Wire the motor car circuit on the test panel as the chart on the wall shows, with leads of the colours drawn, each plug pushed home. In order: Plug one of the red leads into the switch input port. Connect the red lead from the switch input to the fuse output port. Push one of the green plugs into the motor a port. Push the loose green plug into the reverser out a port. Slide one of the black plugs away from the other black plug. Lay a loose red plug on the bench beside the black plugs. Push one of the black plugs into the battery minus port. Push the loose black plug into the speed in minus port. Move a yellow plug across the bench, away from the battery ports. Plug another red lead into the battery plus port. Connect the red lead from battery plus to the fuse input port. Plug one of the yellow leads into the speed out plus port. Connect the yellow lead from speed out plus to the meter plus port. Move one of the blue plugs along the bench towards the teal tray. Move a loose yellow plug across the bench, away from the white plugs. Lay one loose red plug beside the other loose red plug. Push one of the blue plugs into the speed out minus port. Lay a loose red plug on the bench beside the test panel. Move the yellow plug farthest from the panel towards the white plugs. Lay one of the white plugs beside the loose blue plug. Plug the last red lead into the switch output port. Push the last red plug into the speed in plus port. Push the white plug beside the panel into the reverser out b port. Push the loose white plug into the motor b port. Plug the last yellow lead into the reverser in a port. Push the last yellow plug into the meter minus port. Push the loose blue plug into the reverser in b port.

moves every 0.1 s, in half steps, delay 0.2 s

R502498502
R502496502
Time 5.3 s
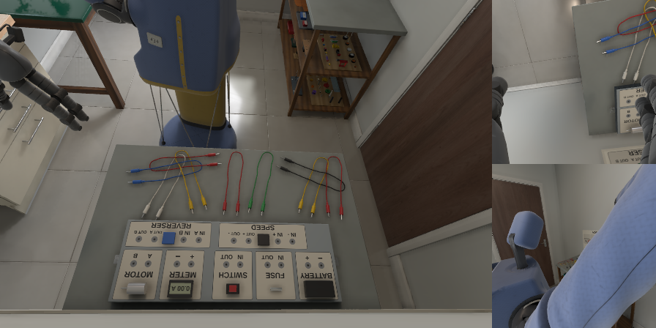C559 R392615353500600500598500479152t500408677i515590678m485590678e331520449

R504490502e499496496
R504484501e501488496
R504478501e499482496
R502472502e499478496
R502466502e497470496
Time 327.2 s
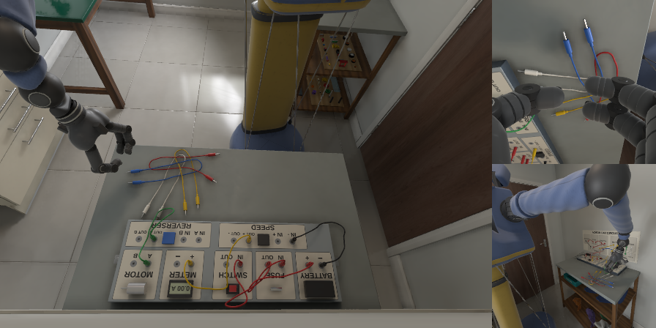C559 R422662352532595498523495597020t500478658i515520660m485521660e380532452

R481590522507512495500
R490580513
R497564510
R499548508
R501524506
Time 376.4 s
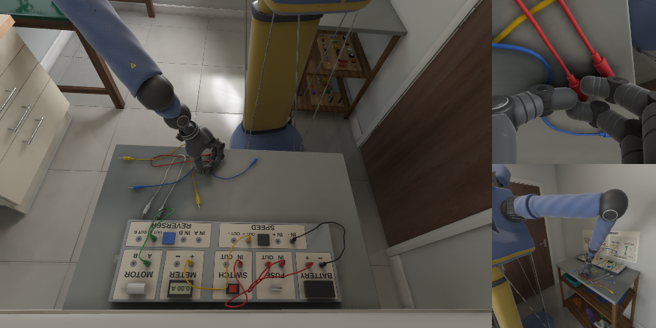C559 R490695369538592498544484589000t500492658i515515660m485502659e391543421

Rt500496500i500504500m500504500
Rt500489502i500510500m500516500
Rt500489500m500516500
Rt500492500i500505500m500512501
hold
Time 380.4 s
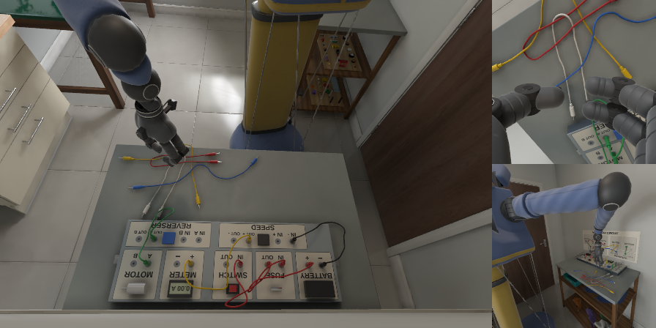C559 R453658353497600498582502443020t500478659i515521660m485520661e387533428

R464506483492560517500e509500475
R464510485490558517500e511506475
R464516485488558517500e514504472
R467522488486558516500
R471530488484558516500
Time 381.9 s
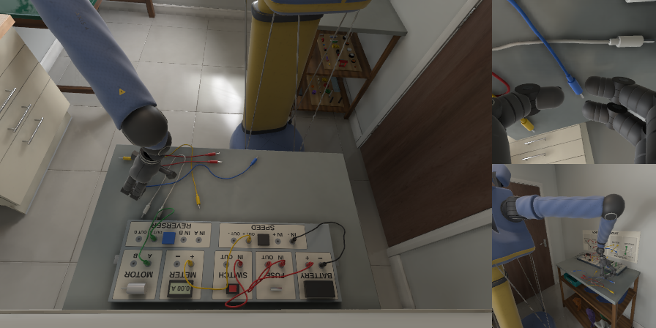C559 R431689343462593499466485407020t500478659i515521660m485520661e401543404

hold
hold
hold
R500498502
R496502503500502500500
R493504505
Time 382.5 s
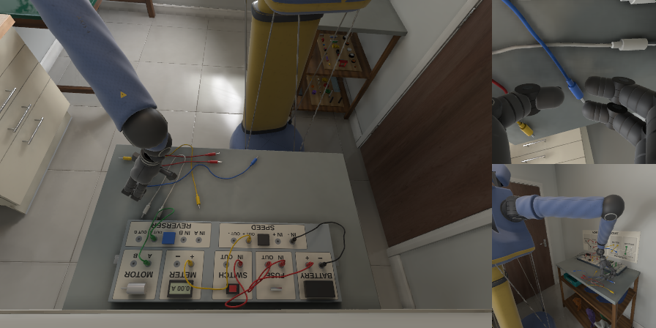C559 R431690343462593498466484407020t500478659i515521660m485520661e402543404

R493502505500504500500
R494502503
R494502503500504502500
R494502503
R494502503500504500500
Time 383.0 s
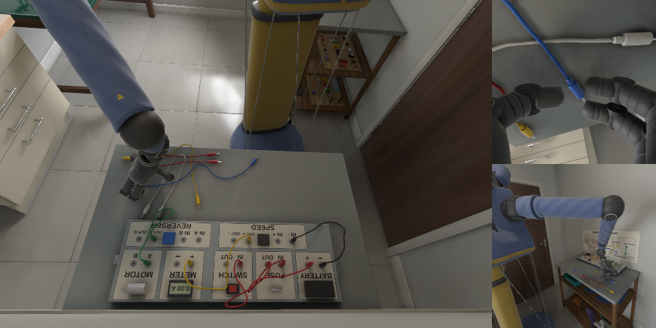C559 R429692343463593499464485408020t500478659i515521660m485520661e401544404

R491504505
R491504505500504500500
R494502503
R498504502
R498506502
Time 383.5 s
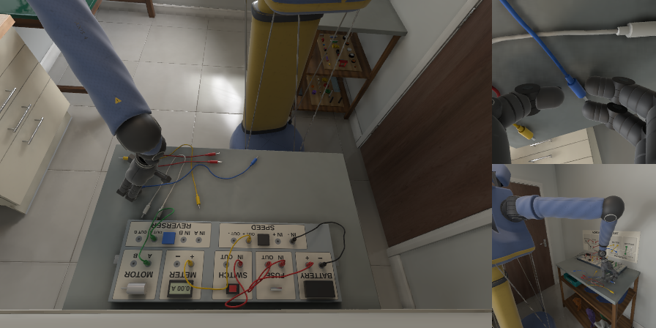C559 R427694344462593501460485409020t500478659i515521660m485520661e401544404

R498506502
R498506504
R497508506
R502496502
hold
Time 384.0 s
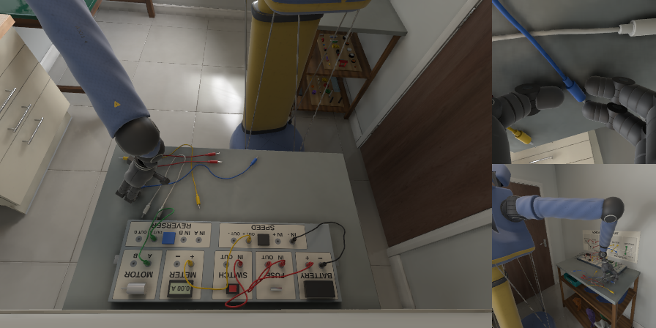C559 R426696344462593501460485410020t500478659i515521660m485520661e402545404

hold
hold
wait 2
R501496504t500503500i500497500m500496499
Rt500505500i500495500m500494500
R502498502t500505500i500495500
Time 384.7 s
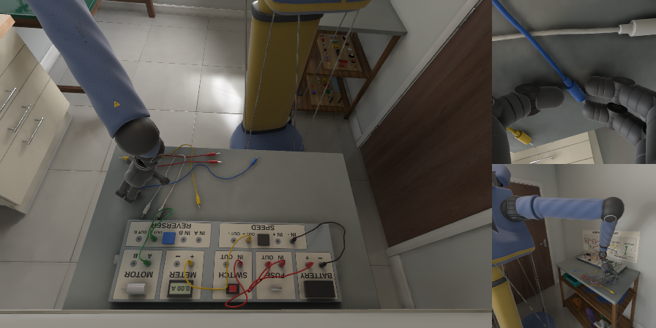C559 R426696344462593501460485410020t500478659i515521660m485520661e402545404

Rt500504500i500495500m500495500
Rt500503500i500495500m500494499
Rt500503500m500494500
Rt500504500i500495501m500495500
Rt500504500m500496500
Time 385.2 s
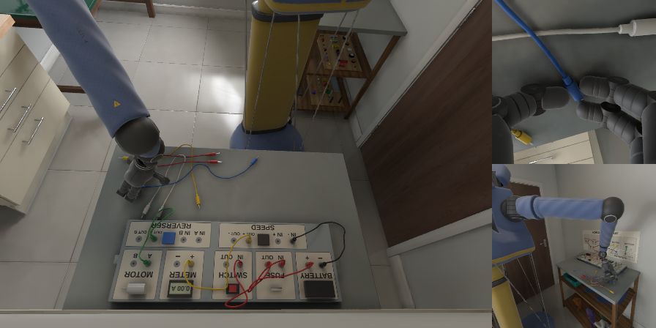C559 R426696344462593501460485410007t500484659i515514660m485513660e402545404

Rt500500499i500499500m500499499
Rt500503497i500497498m500497498
Rt500507494i500494496m500495496
R501492504t500508494i500493496m500494496
R503484504t500508496m500496498
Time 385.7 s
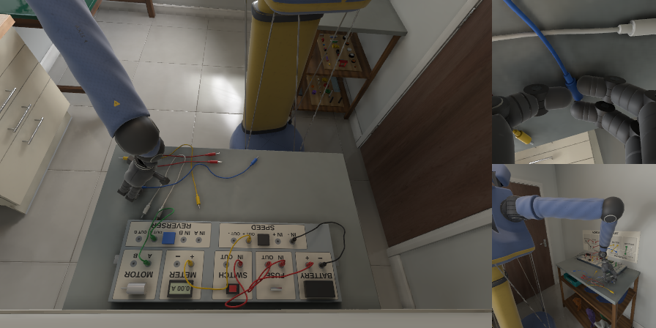C559 R426696344462593501460485410001t500486659i515512660m485507660e401545404

R506474503t500505498i500493498m500499501
R510466503t500504499i500494498m500501502
R508460503t500502499i500495498m500502502
R506456503t500503498i500494497m500501500
R504470502t500504497m500500499
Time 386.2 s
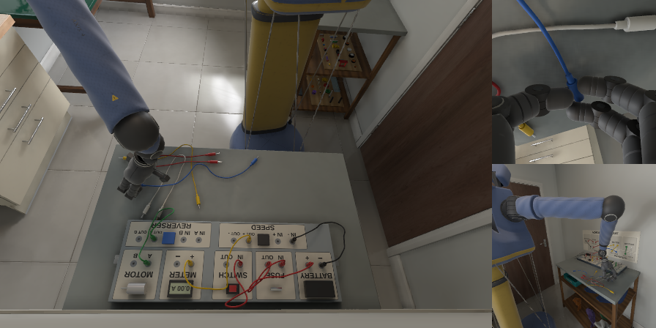C559 R427691344462593501460485410000t500488658i515512660m485503657e400544406

Rt500505497i500493496m500498499
R502496500m500499500
Rt500502498i500495497m500501501
R504494502m500502501
R516472504
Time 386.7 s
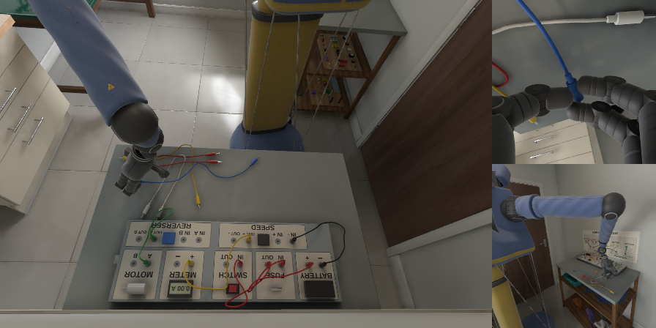C559 R427686344462593501460485410000t500488658i515512660m485503657e399542407

R529446506498500498500t500504498i500495497m500501500
R543424508499498490500i500494497m500499500e483470522
R553412511503496480500t500506497i500493496m500498499
R562406506504496472500m500497499
R570410503502496468500t500507496i500492496
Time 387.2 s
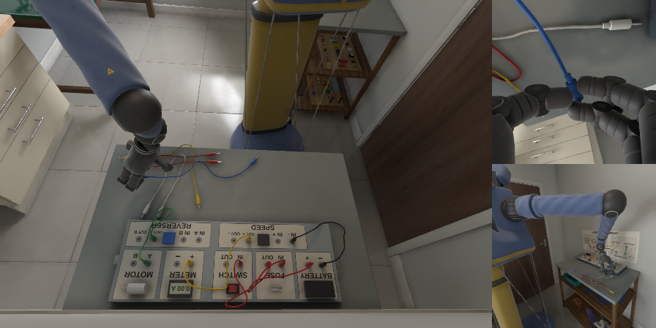C559 R433676345465594500460485409000t500487658i515512660m485504658e397538410

R584422493501494464500i500491495m500498499
R595440484503492462500t500509496i500490495m500497499
R602456475501492460500
R605472469499492458500e501496496
R603484465500492456500t500509495i500488494m500497499e503498490
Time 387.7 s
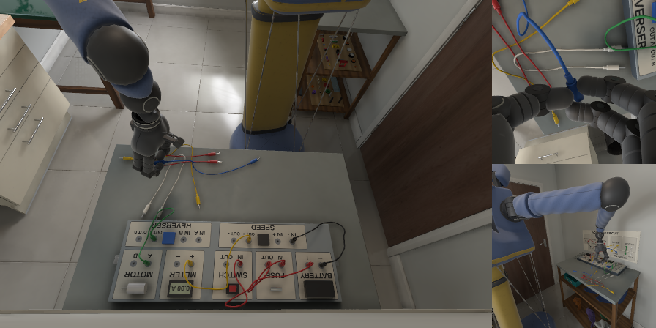C559 R454654344494600500463498407000t500488659i515512660m485502657e391533420

R602490457498494455500
R598496446497494457500
R591502437495492457500
R580510424493494457500
R572514412493494459500
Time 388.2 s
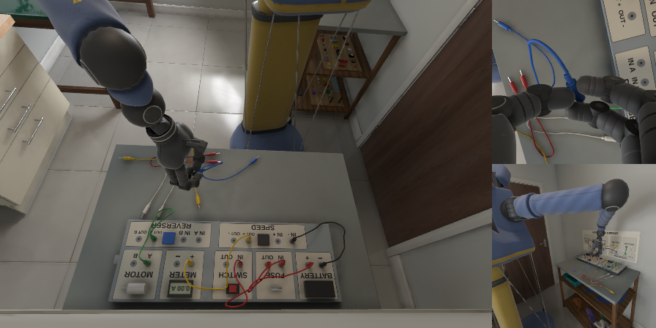C559 R483650333531595501472510405000t500489659i515512661m485501658e394533415

R561520405495494461500e540532441
R553524400492496465500e547534435
R549530401492498469500
R548538409493498475500
R541550435496500485500
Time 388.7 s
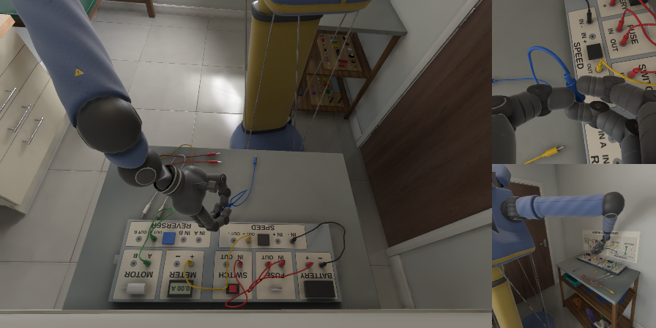C559 R501654311560580502482515403000t500489659i515512661m485501658e404540400

R533558460
R521558480i500488493m500496498e534536472
R509552495496502499500e522528483
R502528500t500510494i500490495
Rt500509495m500498499
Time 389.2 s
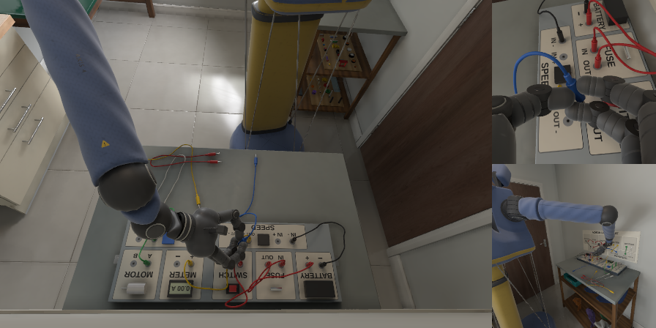C559 R512669292572570501486516402000t500489659i515512661m485501658e417552386

R502500502t500508495i500491496
Rt500506496i500492497m500499500
hold
Rt500507496i500492496
R501502510m500498499
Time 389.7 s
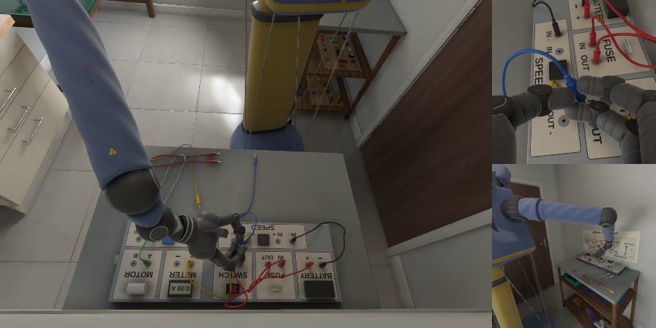C559 R513673292572570500486515402000t500490659i515511661m485501658e418553386

R498514530
R495524542
R494526544
R495528536
R499528522
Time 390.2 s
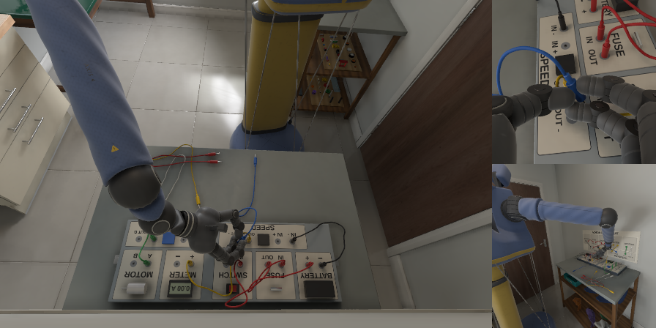C559 R512676297572570500486514402000t500490659i515511661m485501658e416555389

R501522510
R501508504
hold
hold
hold
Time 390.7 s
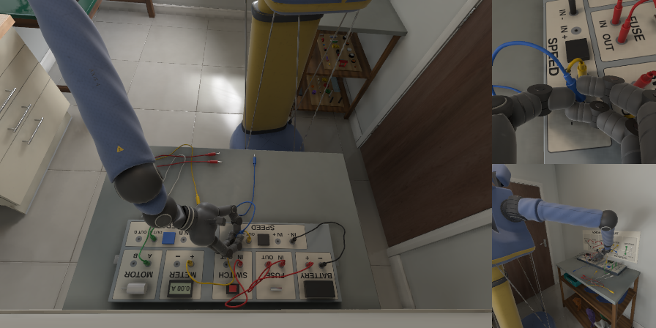C559 R511683301572570500486515402000t500490659i515511661m485501658e415558391

hold
hold
R501496504
hold
hold
hold
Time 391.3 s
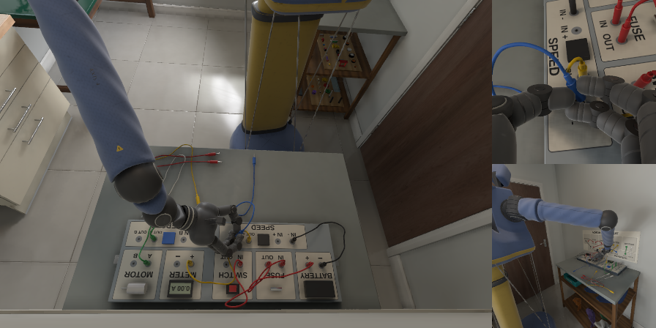C559 R511683302572570500486515402000t500490659i515511661m485501658e414558391

R502500502
R502504500
R500506500
R500504502
R502504502
R504502502
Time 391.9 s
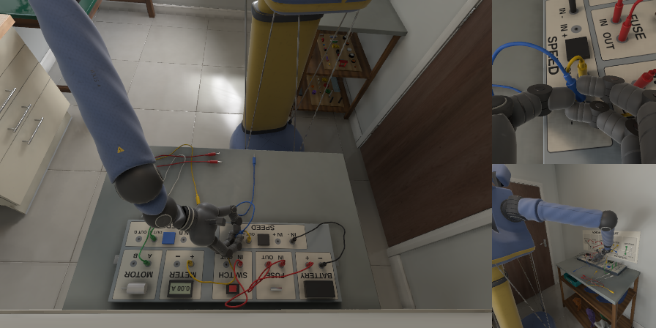C559 R511684301572570500486515402000t500490659i515511661m485501658e415558390

R502502502
R502504502t500508495i500491496
R503504504t500509494i500490495m500497498
R502496502m500496498
Rt500510494i500489495
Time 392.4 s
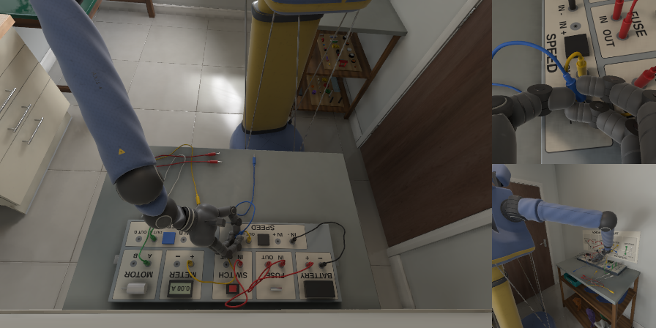C559 R511685301572570500486514402000t500490659i515511661m485501657e415559390

hold
hold
hold
hold
R501498504
R501498504502500500500t500507496i500491496m500498500
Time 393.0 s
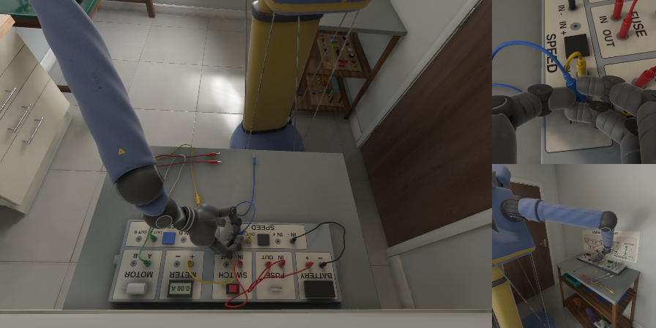C559 R511685301572570500486514402000t500490659i515511661m485501658e415559390

R500498502503504504500t500507495m500498499
R500496502507508511500t500508494i500490495
R496494501506508513500t500510494i500489495m500496498
R496494499506508513500t500509494i500490495m500497498
R494494497506508515500t500508495i500491495m500498499
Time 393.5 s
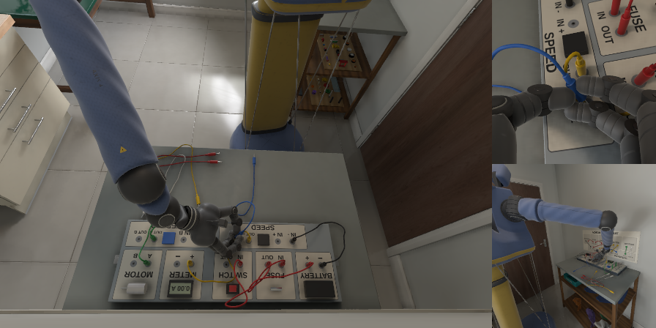C559 R511685301569572499482516403000t500490659i515511661m485500658e415558390

R492494497506508515500i500490495m500497499
R492494497506508515500t500510493i500489494m500496498
R490494497506508515500
R488496496506508515500t500511493
R488498498506508515500
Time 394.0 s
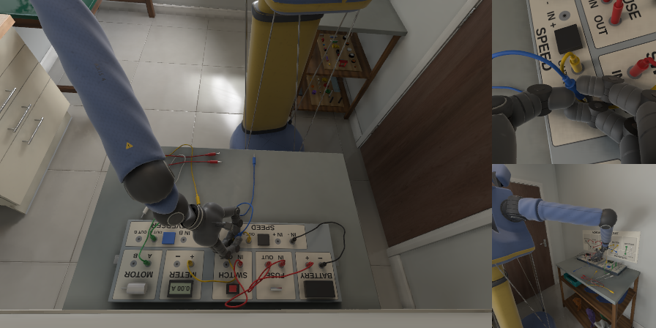C559 R510684301558581499472519406000t500489659i515511662m485500658e417556388

R488500498506508517500
R488500498506508515500
R490502501505506511500
hold
hold
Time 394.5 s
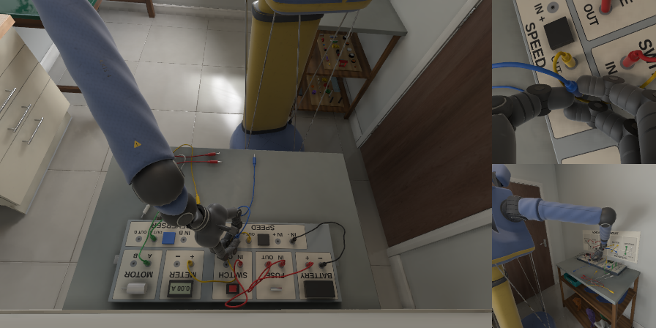C559 R508683299549587500464520409000t500489660i515512662m485500658e419553385

hold
hold
hold
hold
hold
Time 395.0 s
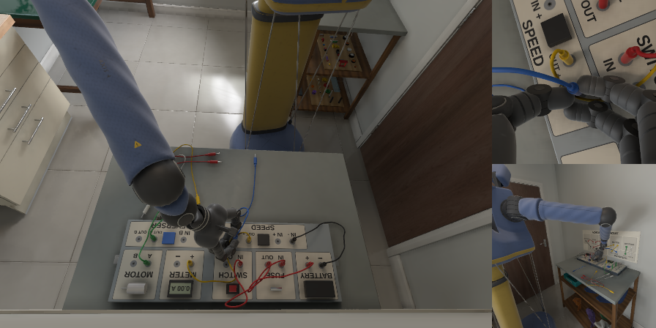C559 R508684299547588500463520409000t500489659i515512662m485500658e420553384

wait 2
R497504506t500516490i500484491m500493496
R497510506499498506500t500518487i500481489m500491494
R497514506498498512500t500519487
R498516504498496518500e523496477
R496520503499494520500e530494472
